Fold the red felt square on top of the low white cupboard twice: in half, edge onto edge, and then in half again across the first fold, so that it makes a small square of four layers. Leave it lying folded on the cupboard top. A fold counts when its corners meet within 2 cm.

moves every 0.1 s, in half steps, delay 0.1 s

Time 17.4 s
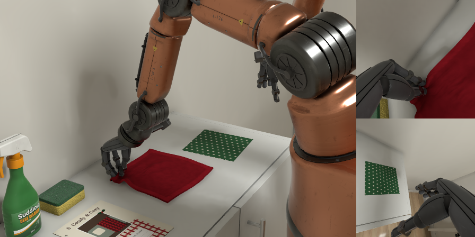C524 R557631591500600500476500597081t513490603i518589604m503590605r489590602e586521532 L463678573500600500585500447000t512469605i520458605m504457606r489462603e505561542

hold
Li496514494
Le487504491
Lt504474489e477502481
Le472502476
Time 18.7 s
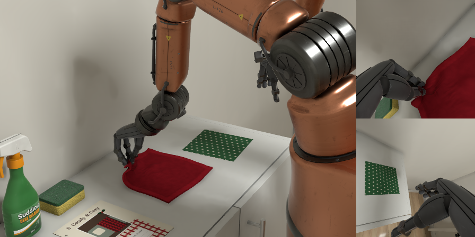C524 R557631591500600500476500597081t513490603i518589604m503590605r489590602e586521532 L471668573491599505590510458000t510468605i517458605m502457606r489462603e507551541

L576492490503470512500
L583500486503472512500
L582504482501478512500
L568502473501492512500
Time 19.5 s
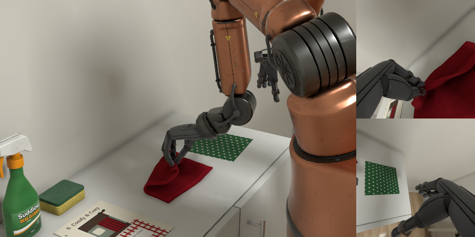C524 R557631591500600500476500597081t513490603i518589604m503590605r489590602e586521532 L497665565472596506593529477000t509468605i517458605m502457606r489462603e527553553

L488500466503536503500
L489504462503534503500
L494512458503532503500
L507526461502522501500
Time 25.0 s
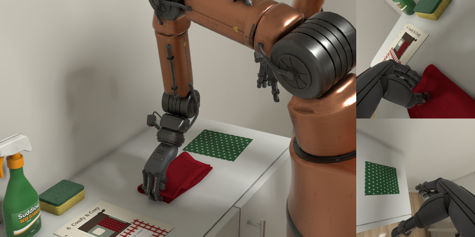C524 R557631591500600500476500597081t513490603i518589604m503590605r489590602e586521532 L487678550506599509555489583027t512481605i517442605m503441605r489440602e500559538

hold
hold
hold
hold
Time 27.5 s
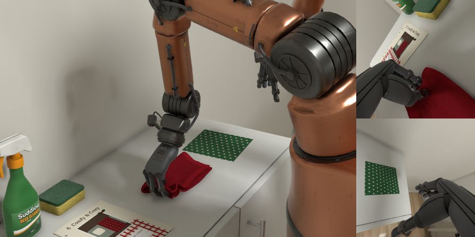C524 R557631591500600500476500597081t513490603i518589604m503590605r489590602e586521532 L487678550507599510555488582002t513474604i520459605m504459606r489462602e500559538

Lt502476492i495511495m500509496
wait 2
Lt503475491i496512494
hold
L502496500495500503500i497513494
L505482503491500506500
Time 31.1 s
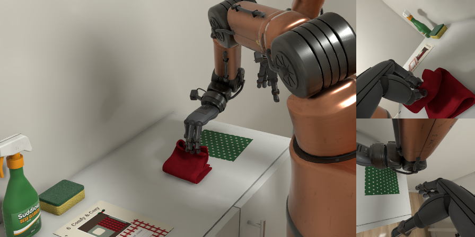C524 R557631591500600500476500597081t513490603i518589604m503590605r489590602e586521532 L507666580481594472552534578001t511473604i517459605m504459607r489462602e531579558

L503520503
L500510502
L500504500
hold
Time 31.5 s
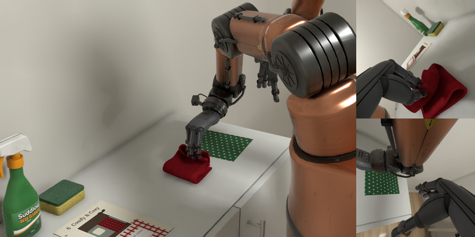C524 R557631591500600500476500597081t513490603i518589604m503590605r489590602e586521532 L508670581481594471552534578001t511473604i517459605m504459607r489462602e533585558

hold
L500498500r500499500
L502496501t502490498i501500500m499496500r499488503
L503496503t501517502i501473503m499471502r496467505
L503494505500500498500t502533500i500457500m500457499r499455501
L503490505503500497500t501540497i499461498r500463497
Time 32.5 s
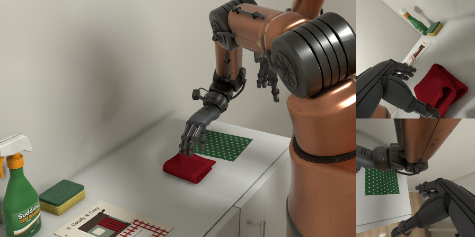C524 R557631591500600500476500597081t513490603i518589604m503590605r489590602e586521532 L509667583484596476553529580080t513510603i518412604m503414606r489412603e531579558

L498462492514508488500
L498452484516514488500
L496444476517520486500
L492438459517526486500
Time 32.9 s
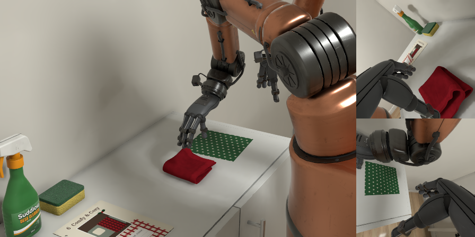C524 R557631591500600500476500597081t513490603i518589604m503590605r489590602e586521532 L509659582491599488560515579080t513511603i518411604m503410606r490410602e524562554

L489438439513530486500e470386444
L490442424508534490500
L490450418503534495500
L494462423501532498500
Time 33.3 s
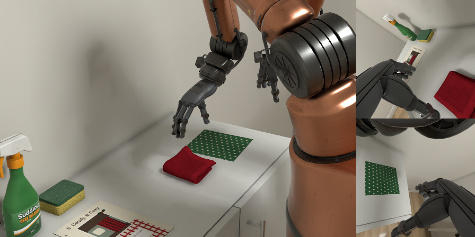C524 R557631591500600500476500597081t513490603i518589604m503590605r489590602e586521532 L507646570499600499576501564080t513511603i518411604m503410606r490410602e518539543

L496472435500528498500
L496480450498520500500
L497488464498514500500
L500494482500508500500
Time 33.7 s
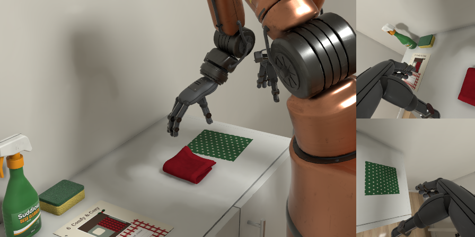C524 R557631591500600500476500597081t513490603i518589604m503590605r489590602e586521532 L506639556500600500588500548080t513511603i518411604m503410606r490410602e516526533

hold
hold
hold
hold
hold
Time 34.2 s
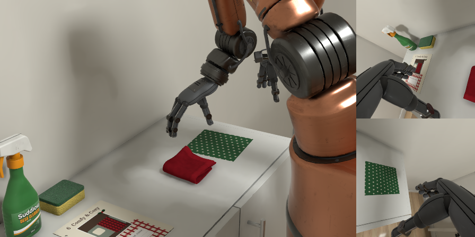C524 R557631591500600500476500597081t513490603i518589604m503590605r489590602e586521532 L506639554501600500590500544080t513511603i518411604m503410606r490410602e516525531

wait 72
L502500500500502500500t500498501i500501501m500501500r500501500
L503502505500516500500t500483502i500516502m500512500r500512500
L505504511501534498500i500515501
L506508517501550496500t500489501i500511500m500511500r500511500
L508512523501564496500t500497500i500508499m500511500r500511500
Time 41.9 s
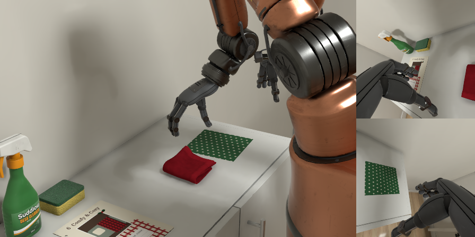C524 R557631591500600500476500597081t513490603i518589604m503590605r489590602e586521532 L507639555501600500594499533066t512500605i518424606m503419606r490420602e517525531

L509516527501576494500t500494499i500511500m500512500r500511500
L510516531500582492500t500499498i500512500m500512500r500511500
L510518533498584490500t500495499i500505500
L512520534496586491500t500493500i500504500m500506500r500505500e470510487
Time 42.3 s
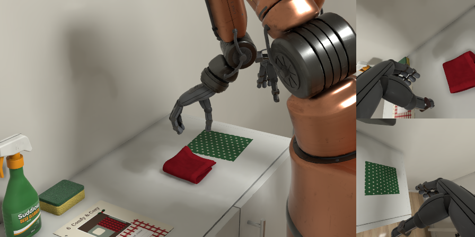C524 R557631591500600500476500597081t513490603i518589604m503590605r489590602e586521532 L509642561506600498598494480046t512493605i518435606m503433606r490433602e515524530

L513522536496586491500t500490500r499504500
L513524536494586491500t500498499i500504499m500502499
L513526536492586492500t501492499i500507499m500504499
L513528538490586492500t500497500i500502500m500502500
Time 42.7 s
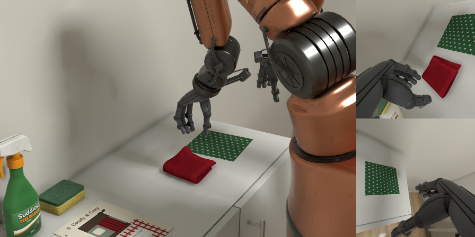C524 R556631591500600500476500597081t513490603i518589604m503590605r489590602e586521532 L511648568509599488565485426033t513485605i518440605m503439605r489438603e510527528

L515530537486584495500t501489498i500504499m500503499
L516534539485584497500t499500500i500496500m500499500
L518538541484584500500m500498500
L520544538484582500500t499504501i500496501
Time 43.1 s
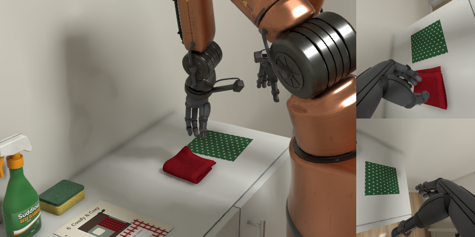C524 R557631591500600500476500597081t513490603i518589604m503590605r489590602e586521532 L514654576501597475507475404023t513478604i518443604m503441605r489439603e510533533

L519550535484572502500
L515554529485560506500
L513548521489542507500
L510538516493524504500
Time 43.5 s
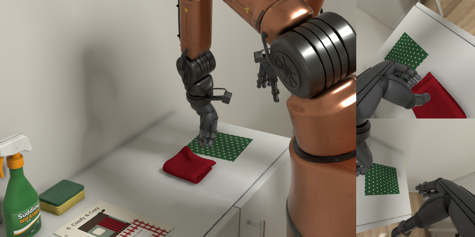C524 R556631591500600500476500597081t513490603i518589604m503590605r489590602e586521532 L516665583483593466458462418030t512482605i518439605m503439605r489439603e515545544

L504520507499510502500
L500506502
L500500498500500500500
hold
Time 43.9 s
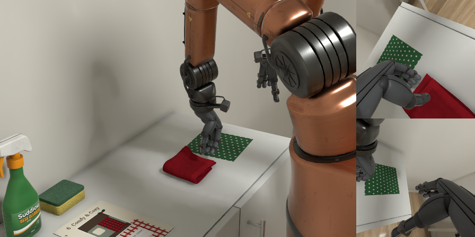C524 R557631591500600500476500597081t513490603i518589604m503590605r489590602e586521532 L517670585477591466449459424030t512482605i518439605m503439605r489439603e518550548

hold
hold
L503502503
L505506505502500500500
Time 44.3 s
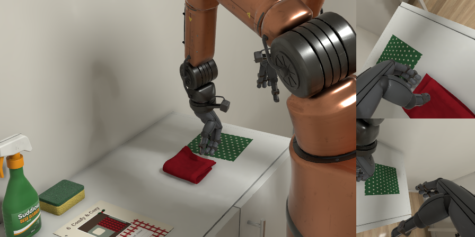C524 R557631591500600500476500597081t513490603i518589604m503590605r489590602e586521532 L517670585477591466449459424030t512482605i518439605m503439605r489439603e518550548

L505508505
L503508505
L503508505
L503510503
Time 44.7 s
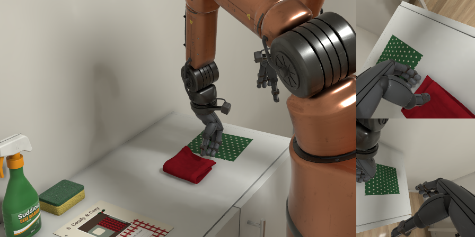C524 R557631591500600500476500597081t513490603i518589604m503590605r489590602e586521532 L518672586477591466449459424030t512482605i518439605m503439605r489439603e518552549

L502510500
L500510500
L500510500
L500510500
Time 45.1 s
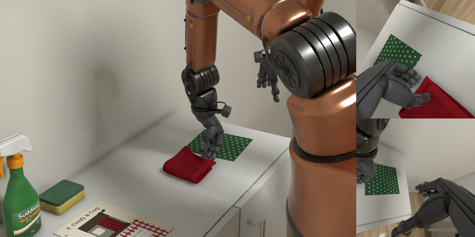C524 R557631591500600500476500597081t513490603i518589604m503590605r489590602e586521532 L518675587477591466449459424030t512482605i518439605m503439605r489439603e518554549

L500508500
L500508500
L500506498
L500506498
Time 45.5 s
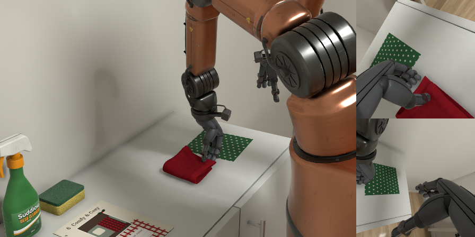C524 R557631591500600500476500597081t513490603i518589604m503590605r489590602e586521532 L518677587477591466449459424030t512482605i518439605m503439605r489439603e518556550

L502506500
L500500500
L500498498
hold
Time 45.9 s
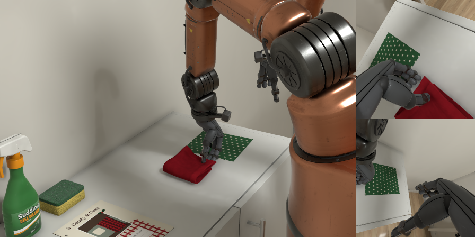C524 R557631591500600500476500597081t513490603i518589604m503590605r489590602e586521532 L518677587477591466449459424030t512482605i518440605m503439605r489439603e518557550

Li500499500
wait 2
Lt500498500i500501500m500501500r500502500
Lt500494500i500505500m500504500r500506500
hold
Lt500495500i500505500m500504500r500506500
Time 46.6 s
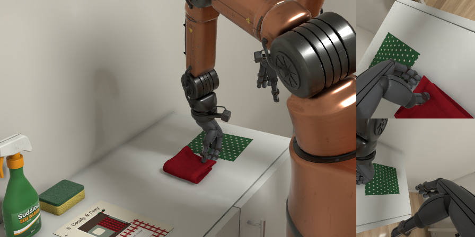C524 R557631591500600500476500597081t513490603i518589604m503590605r489590602e586521532 L518677587477591466449459424025t512479605i518442605m503442605r489442603e517557550

Lt500495500i500505500m500504500r500506500
Lt500495500i500505500m500504500r500506500
Lt500495500i500505500m500504500r500506500
Lt500494500i500505500m500504500r501506499
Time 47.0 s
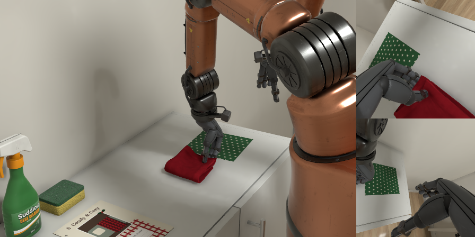C524 R557631591500600500476500597081t513490603i518589604m503590605r489590602e586521532 L518677587477591466449459424014t512474605i518448605m503446605r489450603e517557550

Lt500494499i500505500m500504500r501506499
Lt500493499i500506500m500505500r500506500
Lt500493499i500506500m500505500
Li500506499m500505500r500505500
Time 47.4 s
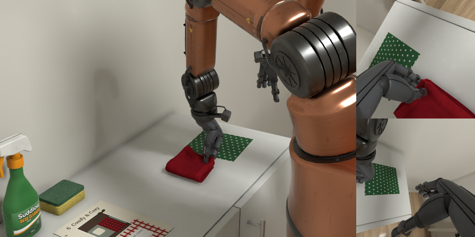C524 R557631591500600500476500597081t513490603i518589604m503590605r489590602e586521532 L518677587477591466449459424005t512470605i518453606m503451605r489457602e518557550

Li500508498m500505500r500505500
Lt501498499m500505500
Li499503499m500505500
Lm500506500
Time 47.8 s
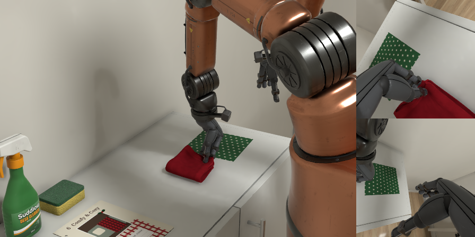C524 R557631591500600500476500597081t513490603i518589604m503590605r489590602e586521532 L518677587477591466449459424002t512472606i519457606m503457606r489462603e518557550

Lt501490498i499505498m500501499
Lt502482494i499510496m501503497
Lt503474490i499514494m501505496
L500500498t503473489i498514494
hold
L497498497
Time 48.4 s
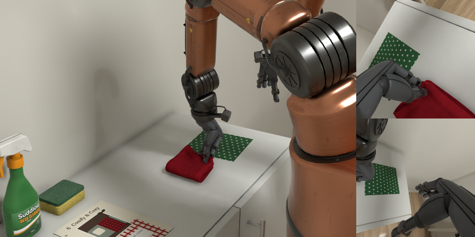C524 R557631591500600500476500597081t513490603i518589604m503590605r489590602e586521532 L518677586477591466449459424000t512471605i517458605m504458605r489462603e518557550

hold
L497500495
hold
L497498497
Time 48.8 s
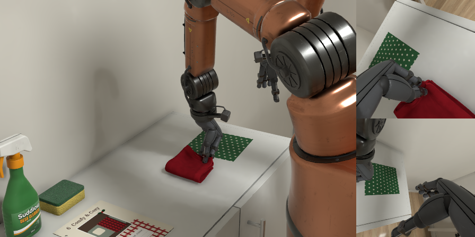C524 R557631591500600500476500597081t513490603i518589604m503590605r489590602e586521532 L518677586477591466449459424000t513471605i519459605m504458605r489462603e517556549

L499498496
hold
L500500498
hold
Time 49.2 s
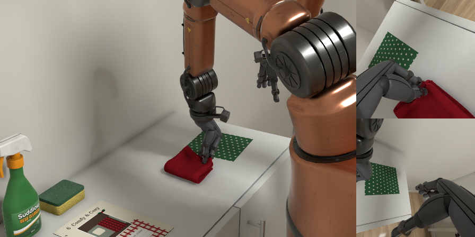C524 R557631591500600500476500597081t513490603i518589604m503590605r489590602e586521532 L517677585477591466449459424000t513471605i519459605m504458605r489462603e516556549

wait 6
L498488499
L495474495498500500500
L491464490497500503500
L487460482493500504500
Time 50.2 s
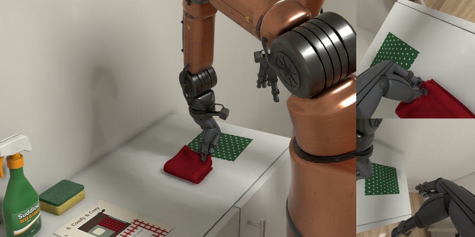C524 R557631591500600500476500597081t513490603i518589604m503590605r489590602e586521532 L517674585477591466449459424000t513471605i519459605m504458605r489462603e516554548

L482466476487500507500m500506497
L481476474484500512500
L485490481479500515500
L494506491472500519500
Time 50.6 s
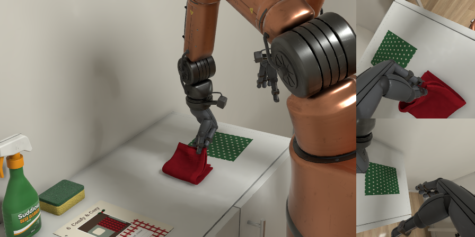C524 R557631591500600500476500597081t513490603i518589604m503590605r489590602e586521532 L513667580472587459452450428000t513471605i519459605m503459605r489462603e521547549

L504522509470500522500
L516530523470502522500t503473489
L518530524477502516500
L514526517484500512500i497514493
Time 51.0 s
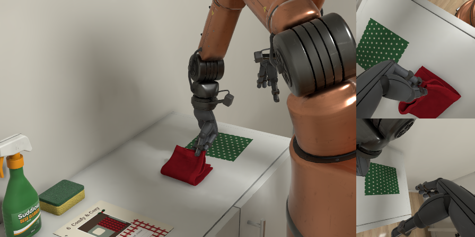C524 R557631591500600500476500597081t513490603i518589604m503590605r489590602e586521532 L513670580461571442460430441000t513471605i519459605m503459605r489462603e538555557

L506514509
hold
L502500500500500500500t503474489
hold
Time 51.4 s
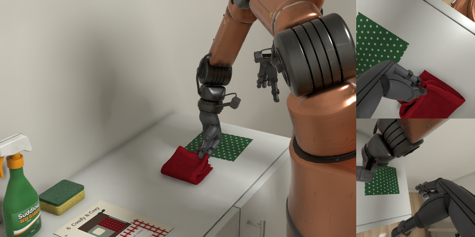C524 R557631591500600500476500597081t513490603i518589604m503590605r489590602e586521532 L515673583457565437464424446000t512470605i517457606m503459605r489462603e543563560

hold
Lt503476490i499515494m501505498r500499500
Lt502492498i501499500m500491502r498486503
Lt501521502i501472503m500467504r498464504
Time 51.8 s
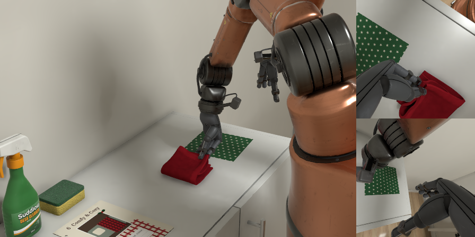C524 R557631591500600500476500597081t513490603i518589604m503590605r489590602e586521532 L515673583457565437464424446000t512470605i517457606m503459605r489461603e543563560

Lt501539498i501455499m500457501r498454500
Lt501541497i499460497r501465497
Lt500525496i499471494m501475497r503475495
Li499473492m501474495r503477494
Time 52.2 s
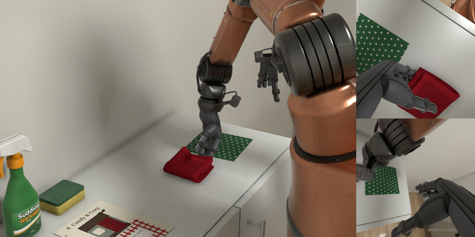C524 R557631590500600501476499597081t513490603i518589604m503590605r489590602e586521532 L515671583457565437464424446066t513505605i518428608m503427607r488425605e543562560

Li500473491m501474494r503478493
Li500473490m501474494r502478493
Li500473489m501475494r502478492
Li499473488m500475494r501479493
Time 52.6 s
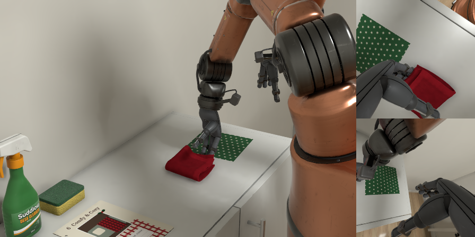C524 R557631590500600501476499597081t513490603i518589604m503590605r489590602e586521532 L514670583457565438465424445080t512511603i518419607m504417605r491415603e543560560

Li499474487m500476494r501480493
Li499474487m500476494r500481493
Li499475486m500476494r500481492
L504528499i499476486
